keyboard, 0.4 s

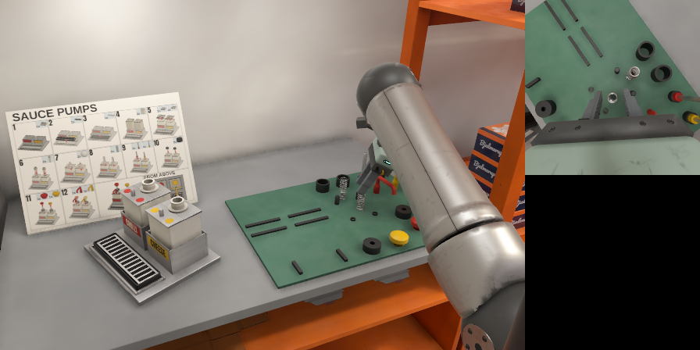R 249 580 996, -42 91 6, 14 0 99, 38. Camera 1458, 0 48 88, 100 1 0

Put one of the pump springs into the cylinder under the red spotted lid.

> f11 s1
